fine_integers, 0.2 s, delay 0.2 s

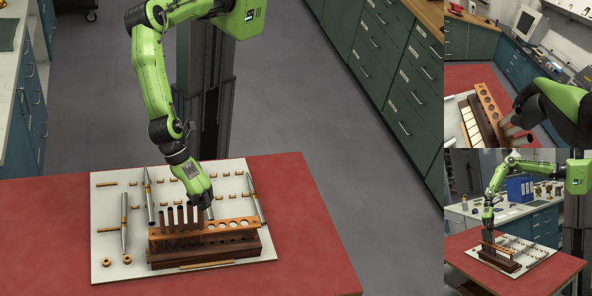R 524 -520 1160, 0 8 -100, 100 5 0, 12, tips 15 35 124, 24 63 126, 6 61 125, -10 38 62. Base. Camera 1192 -1070 2167, -54 49 -68, 63 77 6
52386,-51995,115958,-21284,-22284,-848,1190,1511,3474,12439,2358,6251,12560,634,6076,12479,-967,3793,6169,0,0,0

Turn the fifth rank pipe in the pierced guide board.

52815,-51498,115950,-21329,-22329,-839,0,1570,4364,12166,2277,5808,12445,613,5740,12385,-969,3792,6179,1,0,0
